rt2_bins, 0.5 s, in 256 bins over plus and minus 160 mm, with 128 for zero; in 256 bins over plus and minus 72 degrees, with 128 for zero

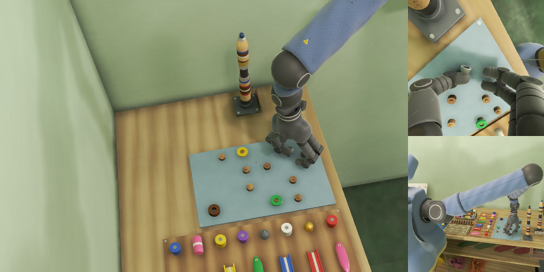R 521 -597 10, -10 7 -99, -79 60 12, 22, tips 0 -23 159, 15 22 160, -15 21 160. Base. Camera 696 201 1220, 5 -60 -80, -99 6 -11

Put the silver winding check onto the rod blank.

0 121 118 134 127 127 125 212 128 126 128 128 129 128 128 129 128 128 128 128
